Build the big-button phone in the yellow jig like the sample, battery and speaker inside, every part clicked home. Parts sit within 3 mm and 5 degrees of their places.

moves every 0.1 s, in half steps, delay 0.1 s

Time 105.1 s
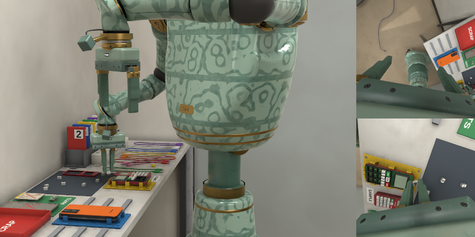C509 R441612662498600500409498459013e488536713 L468538520500600500439500579110e534483490

R564502492500418498500
R564502490500418500500
R558502491500426500500
R550504494500438500500e492482513
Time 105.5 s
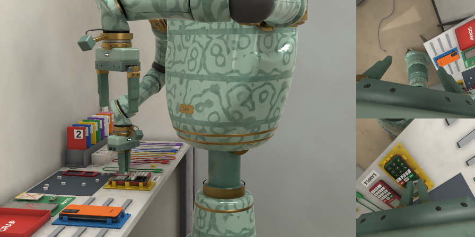C509 R457613660499600500454499411013e486527720 L468538520500600500439500579110e534483490

R537504496498452500500e495490507
R529504497498464498500
R519506497500476498500
R512506498500486500500
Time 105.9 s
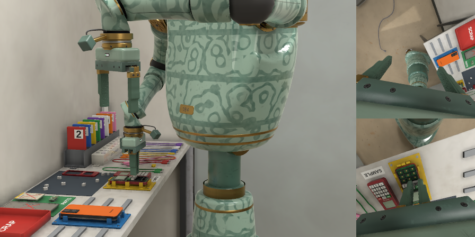C509 R463614660500600499480499402013e485526721 L468538520500600500439500579110e534484490

R506504499500494500500
R502500500500498500500
hold
hold
R500506500500500498500
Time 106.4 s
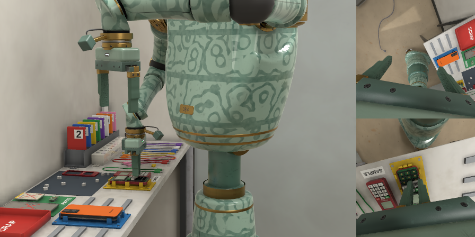C509 R464614659499600499484499401013e484526721 L468538520500600500439500579110e534483490

R500512500
R500516500498500498500
R500516500
R500510500
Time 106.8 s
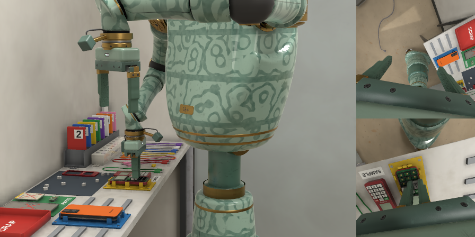C509 R464617659501600499485499401013e484527720 L468538520500600500439500579110e534483490

hold
hold
hold
R500506500500500500510
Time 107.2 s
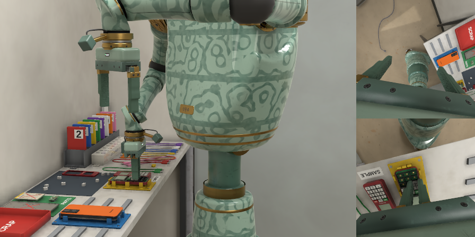C509 R464617659501600499485499401013e484527720 L468538520500600500439500579110e534483490

R500506500500500500509
R501506504
hold
R501500504
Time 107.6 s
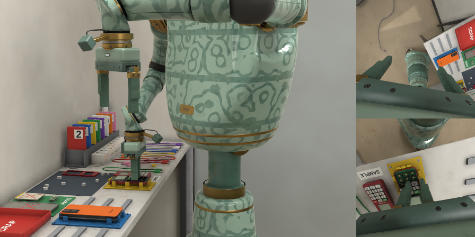C509 R464617659500600499485499401021e484527720 L468538519500600500439500579110e534483490

R501490504
R500486502
R500488500500500502500
R500494500501500504500
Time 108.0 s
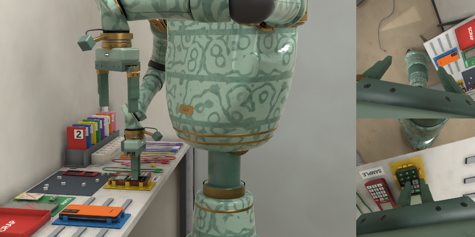C509 R464615659500600499485499401022e484526721 L468538520500600500439500579110e534483490

hold
hold
hold
R500498500500500500479
hold
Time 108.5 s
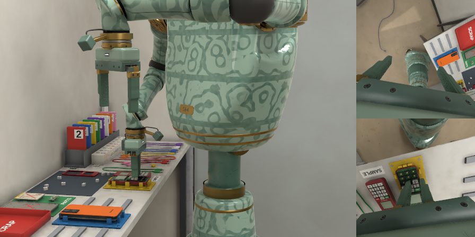C509 R464615659499600499485499401022e484526721 L468538520500600500439500579110e534483490

hold
hold
R500504500
R502512500
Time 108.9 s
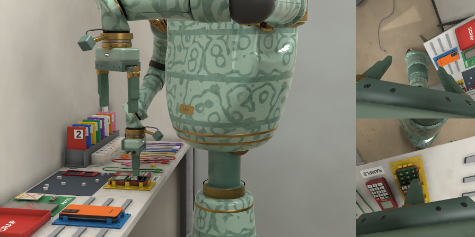C509 R464615659499600499484499401000e484526721 L468538520500600500439500579110e534483490

R502516500
R500516500
R500516500
R500518500
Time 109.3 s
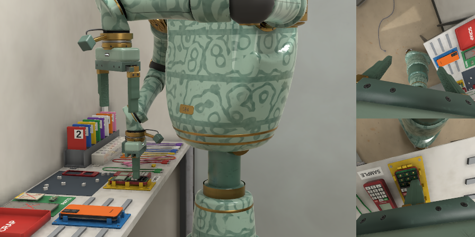C509 R464617659499600499485499401000e484527720 L468538520500600500439500579110e534483490

R500520500
hold
hold
R500506500e506502499
R498492500498502498500e504496503
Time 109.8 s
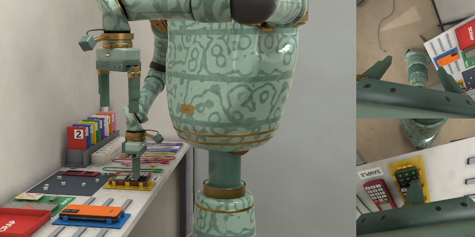C509 R464617659498600500485500401000e485527720 L468538520500600500439500579110e534484490

R490482500498510500500
R479478503500522500517
R459482505500544500500
R440488506500564500500
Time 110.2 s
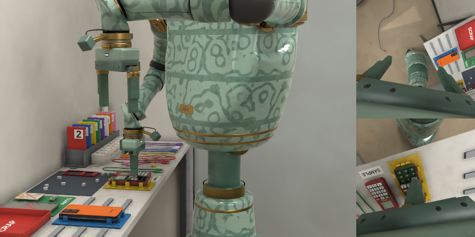C509 R461614660499600499477499403003e485526720 L468538520500600500439500579110e534483490

R428494508500576500500e507524481
R422496507500582500500e506532475
R421496509500584500500e501536472
R421498509500584500500e493536468
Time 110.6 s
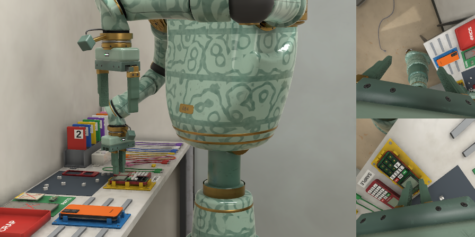C509 R444613661499600499425499434017e485533715 L468538520500600500439500579110e534483490

R422502507500584500500e488536464
R420504507500582502500e482536461
R426510508500578502500e479536458
R434518507500570500500e477534456
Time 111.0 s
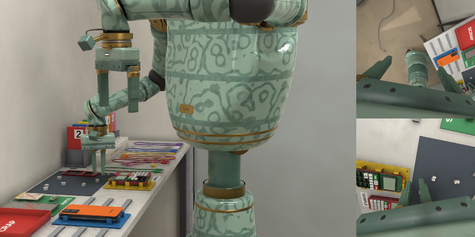C509 R427613663499600499401498490017e482541707 L468538520500600500439500579110e534483490

R452528506500552500500
R471536503500532500500
R488526502502514502500
R498508500
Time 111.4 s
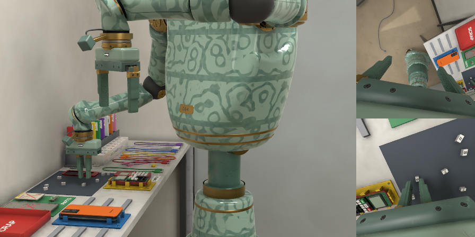C509 R418619664499600499403499523017e479545701 L468538520500600500439500579110e534483490

hold
R502498500500500500500
R500500500
hold
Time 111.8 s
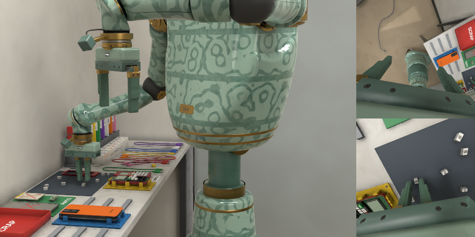C509 R418620664499600500403499524017e479545700 L468538520500600500439500579110e534483490

R500500500
R500508502
R500514502500502500500
R500514500
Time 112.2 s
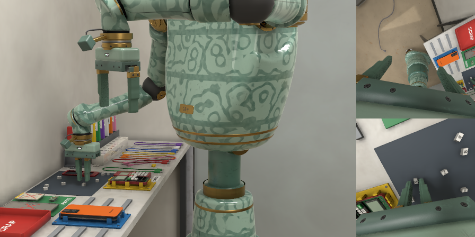C509 R418621664499600500403499525017e478546700 L468538520500600500439500579110e534483490

R500512500
hold
R500502500
hold
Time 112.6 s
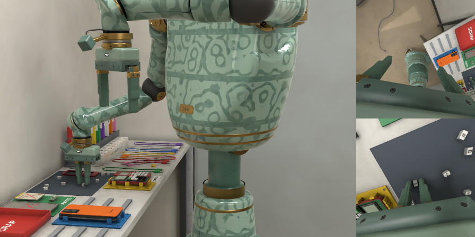C509 R418623664499600500403499525017e478546699 L468538520500600500439500579110e534483490

R500500500500500500490
hold
hold
hold
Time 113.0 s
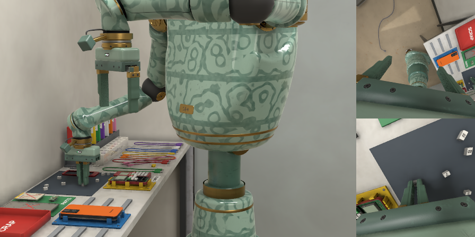C509 R417623664499600500403499525009e478546699 L468538520500600500439500579110e534483490

R500492500
R500480500500500502497
R510464502500500500504
R530450501500498500500
R559452500500496500500e545484532
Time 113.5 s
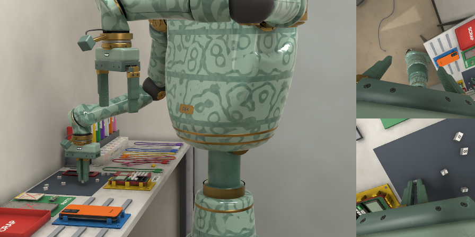C509 R419618664498600500403498525009e481544703 L468538520500600500439500579110e534483490

R589468499500494500500e568482530
R610486498500494498500e583480528
R616496497500494498500e587476523
R616502497500492500500
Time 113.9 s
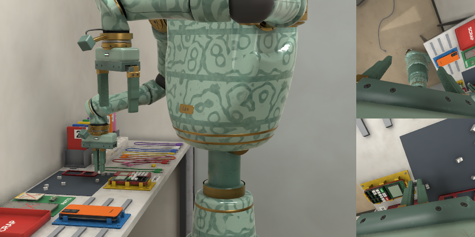C509 R438612664498600500402498521009e497540709 L468538520500600500439500579110e534483490

R614504497500492500500
R600506498500494498500
R571512498498496498500
R541512499
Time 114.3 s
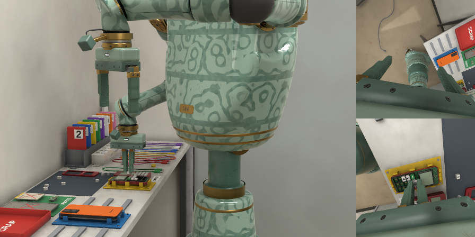C509 R460613663498600499401498516009e512533711 L468538520500600500439500579110e534483490

R516506501
hold
hold
R500506500502500500500
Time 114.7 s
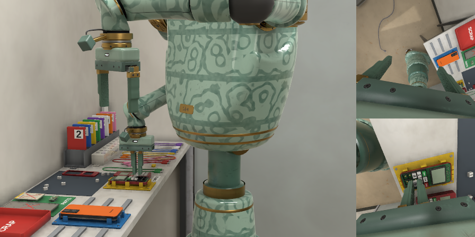C509 R464614663499600499401499516009e513533711 L468538520500600500439500579110e534483490

R498512502
R500516502
R500516500
R500510500
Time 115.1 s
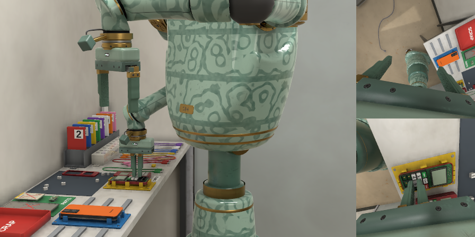C509 R464617663499600499401499516009e513534710 L468538520500600500439500579110e534483490

R500506500
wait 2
R500506500500500500510
R500506500500500500509
hold
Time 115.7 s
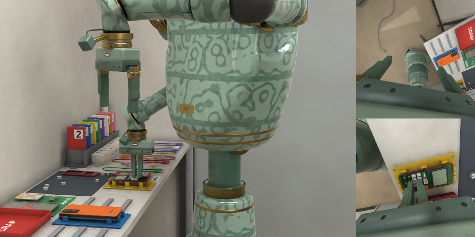C509 R464617663498600500401498516018e513534710 L468538520500600500439500579110e534483490

hold
R496502501
R496492501
R496486501
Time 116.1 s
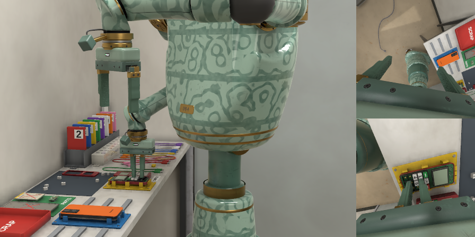C509 R464617663498600500401499516018e513534710 L468538520500600500439500579110e534483490

R498488500
R500494500
hold
R502498500500498500500
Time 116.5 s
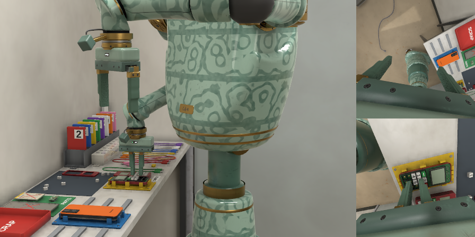C509 R463615663498600500401498516018e513533711 L468538520500600500439500579110e534483490

R500500500500498500483
R500500500
hold
hold
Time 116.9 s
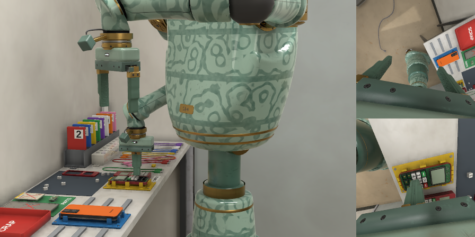C509 R463615663498600500401498515000e512533711 L468538520500600500439500579110e534483490

hold
R502506500
R502514500e505506493
R500516500
R500516500
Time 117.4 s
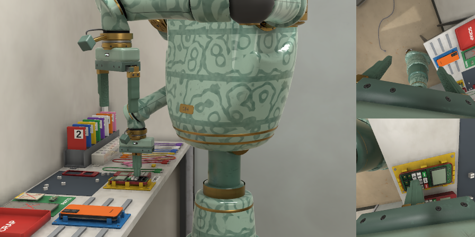C509 R464617663498600499401498515000e513534710 L468538520500600500439500579110e534483490

R500516500
R500520500
hold
hold
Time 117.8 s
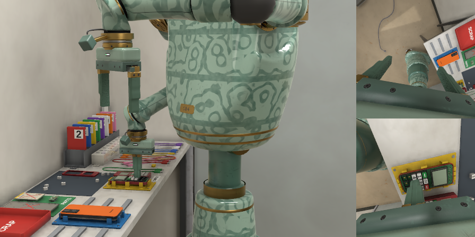C509 R464617663498600500401498515000e513534710 L469538520500600500439500579110e534483490

R500506502
R498492502500502498500
R491482503500510500500
R483478505500520500521
R467482513500540500500
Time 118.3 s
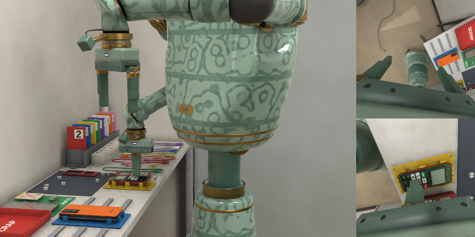C509 R462615664498600499402498520000e513534710 L468538520500600500439500579110e534483490

R450488518500558500500
R440494520500568500500e498534463
R438496522500572500500e493538458
R437498524500574500500
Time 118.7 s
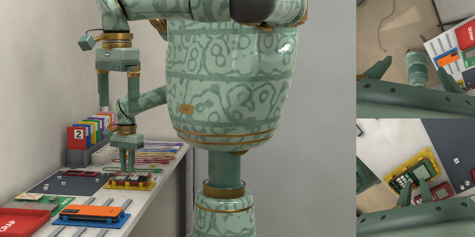C509 R451613668498600500420499559021e512540703 L468538520500600500439500579110e534483490

R437498524500576502500
R435500524500576502500
R438504522500574500500
R440510520500570500500
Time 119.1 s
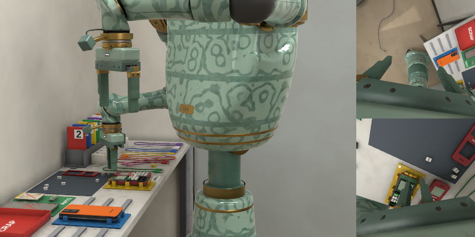C509 R438613673498600500464500593021e506548695 L468538520500600500439500579110e534483490

R448518520500564500500
R461530514502546500500
R476536508502528502500
R489524504502514502500
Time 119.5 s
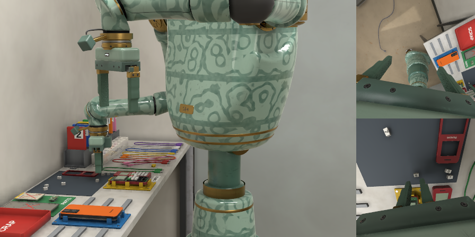C509 R428618676498600500504500600021e499552688 L468538520500600500439500579110e534483490

hold
hold
hold
R502508502
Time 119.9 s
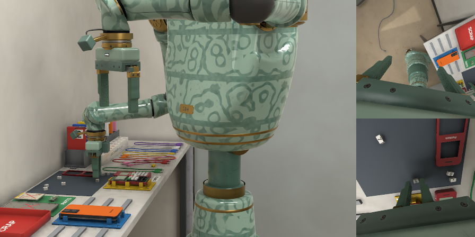C509 R427620677498600501508500600021e499553688 L468538520500600500439500579110e534483490

R502514502
R500514502
R500510500
R500506500
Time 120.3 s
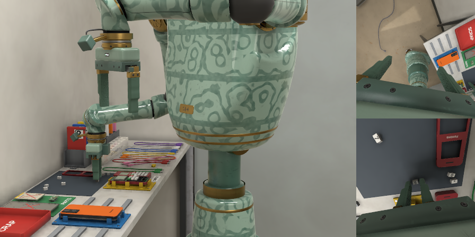C509 R427622677498600501508499600021e498553688 L468538520500600500439500579110e534483490

R500504500500500500488
hold
hold
hold
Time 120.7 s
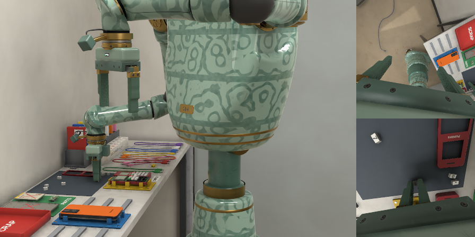C509 R427623677498600501508499600013e498553688 L468538520500600500439500579110e534483490

R500498500500500500496
R500486500e503502494
R504472499
R525454494
R551446488500504500500
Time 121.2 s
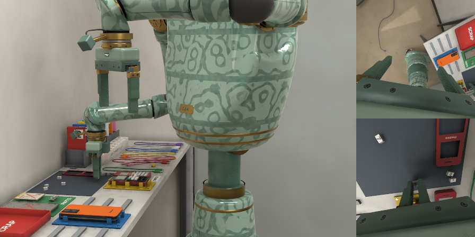C509 R429617677497600501508499600013e501552687 L468538520500600500439500579110e534483490

R583460479498506500500
R608480473498506498500
R618496471500506498500
R614504472500506500500
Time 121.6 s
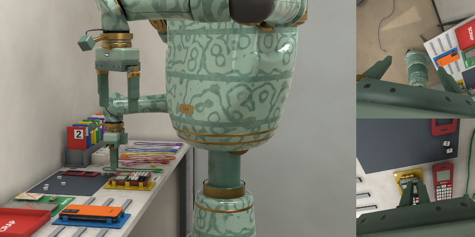C509 R449612672497600500512500599013e521547685 L468538520500600500439500579110e534483490

R593510477498506500500
R568514483
R534510491500502498500
R511504498
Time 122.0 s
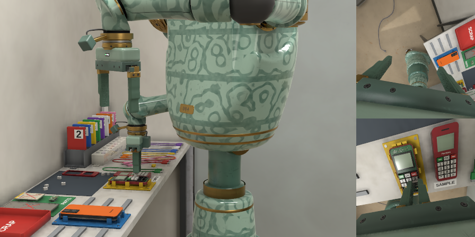C509 R464614668498600500515501599013e533542682 L468538520500600500439500579110e534483490

hold
hold
R500506500500502502500
R500512502
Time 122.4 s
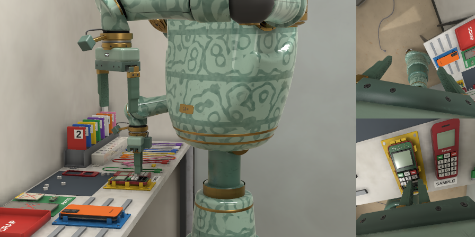C509 R464615668498600500516500599013e534541682 L468538520500600500439500579110e534483490

R500516502500500502500
R500516500
R500510500
hold
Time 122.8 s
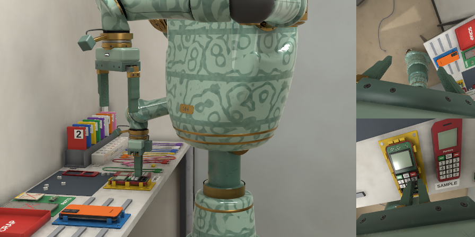C509 R464617668497600500516501599013e534541682 L468538520500600500439500579110e534483490

hold
R500506500500500500510
R500506500500500500509
hold
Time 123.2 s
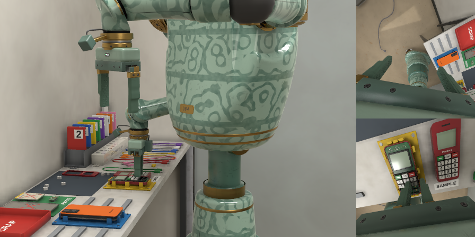C509 R464617669496600500516500599022e534541682 L468538520500600500439500579110e534483490

hold
R501504496
R501496496
R501488496
R500486498500500498500
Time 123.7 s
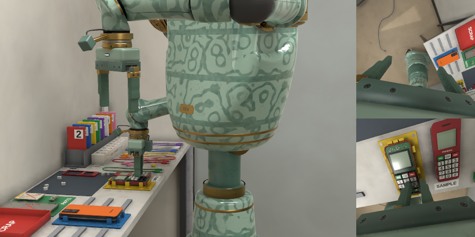C509 R464617668496600500516501599022e534541682 L468538520500600500439500579110e534483490

R500490500
R500496500500500498500
R500498500
hold
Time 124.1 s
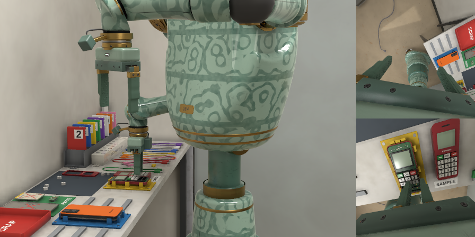C509 R464615668498600500516500599022e534541682 L468538520500600500439500579110e534483490

R500500500500500500479
hold
hold
hold
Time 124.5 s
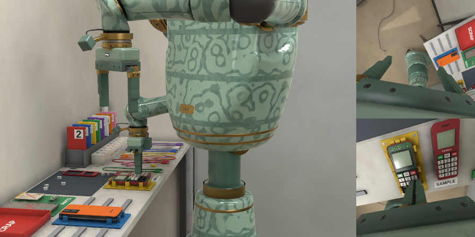C509 R464615668498600500516500599000e534541682 L468538520500600500439500579110e534483490

R500500500
R500506500
R500512500
R500516500
R500518500
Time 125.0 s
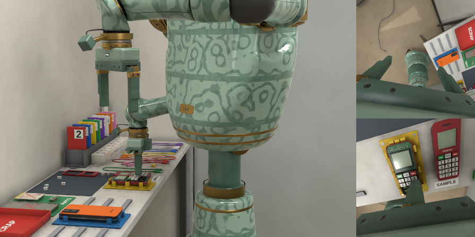C509 R464617668498600500516500599000e533542682 L468538520500600500439500579110e534483490

R500516500
R500518500
R500520500
hold
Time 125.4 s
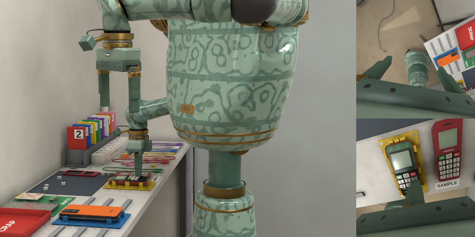C509 R464617668497600501515500599000e533542682 L469538519500600500439500579110e534483490

hold
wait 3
R500506500
R498492500
R486482500498498500500
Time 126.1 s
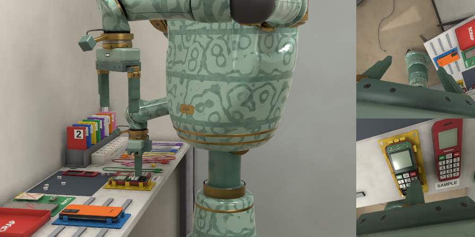C509 R464617668498600500516500599000e533542682 L468538520500600500439500579110e534483490

R469478501500496500517
R441482500500492500500
R413488500500490500500
R395494499500488500500
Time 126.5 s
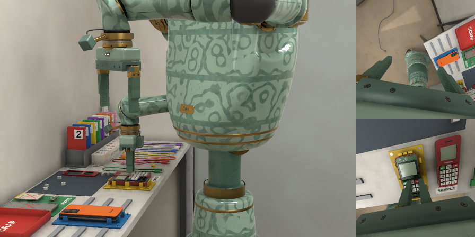C509 R455613668498600500511500599017e528545683 L468538519500600500439500579110e534483490

R389496500500486500500
R387496499500486500500
R386498501500486500500
R386500501500484502500
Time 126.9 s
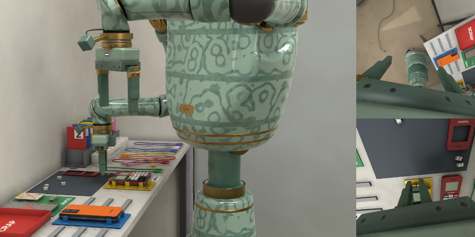C509 R431612668498600500501500600017e506553684 L468538520500600500439500579110e534483490

R389502500500486502500
R395510499500486500500
R405518498502488500500
R431528501502492502500
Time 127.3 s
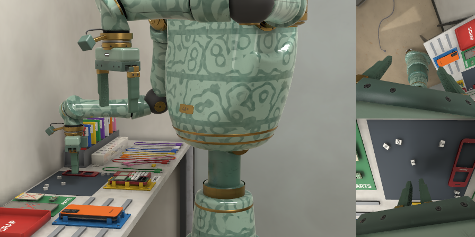C509 R405615667499600500490499599017e477554682 L468538520500600500439500579110e534483490

R460534499500494502500
R484526499
hold
hold
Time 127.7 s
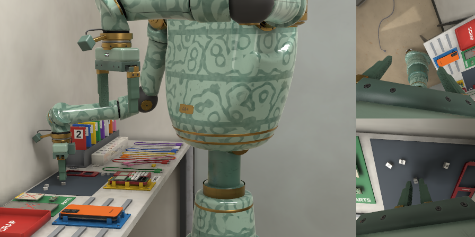C509 R399620668498600500487499599017e471553681 L468538520500600500439500579110e534483490

hold
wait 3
R502500500
hold
hold
